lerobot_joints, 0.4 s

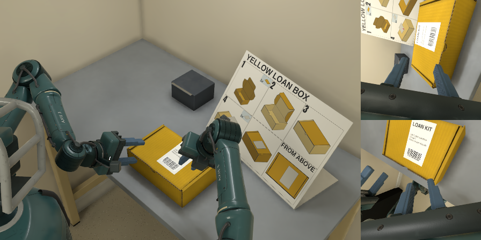R joints 122 43 -106 91 -45 75 11, 475 -120 175, 0 51 -86, 54 -72 -43, 26. L joints 112 25 -93 136 49 -95 14, 420 32 149, 87 -12 -49, -48 6 -87, 51. Torso joints 253. Base. Camera -74 -626 1006, 53 52 -67, 70 -71 0
{"right_j1.pos": 122.4, "right_j2.pos": 43.0, "right_j3.pos": -105.8, "right_j4.pos": 90.7, "right_j5.pos": -44.9, "right_j6.pos": 74.8, "right_j7.pos": 11.4, "right_grip.pos": 24, "left_j1.pos": 112.1, "left_j2.pos": 25.3, "left_j3.pos": -93.2, "left_j4.pos": 136.3, "left_j5.pos": 49.1, "left_j6.pos": -94.8, "left_j7.pos": 14.1, "left_grip.pos": 47, "t1.pos": 252.5, "forward.pos": 0.0, "left.pos": 0.0, "turn_left.pos": 0.0}

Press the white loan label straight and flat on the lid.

{"right_j1.pos": 123.5, "right_j2.pos": 45.4, "right_j3.pos": -104.8, "right_j4.pos": 87.9, "right_j5.pos": -44.0, "right_j6.pos": 80.2, "right_j7.pos": 8.8, "right_grip.pos": 73, "left_j1.pos": 114.2, "left_j2.pos": 30.6, "left_j3.pos": -88.8, "left_j4.pos": 136.1, "left_j5.pos": 55.9, "left_j6.pos": -91.0, "left_j7.pos": 7.2, "left_grip.pos": 95, "t1.pos": 252.5, "forward.pos": 0.1, "left.pos": 0.1, "turn_left.pos": 0.0}
